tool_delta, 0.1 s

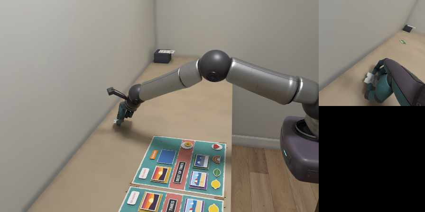R -199 631 1112, -41 91 -4, -10 1 100, 17, tips 17 24 107, 17 68 108, 7 44 66, -10 42 59, -22 40 53. Base. Camera 1439, -1 45 90, 100 2 0

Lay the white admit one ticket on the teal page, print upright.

R492485486520491451485t499503499i501495498m500500501r500500500l500500501 B500500500
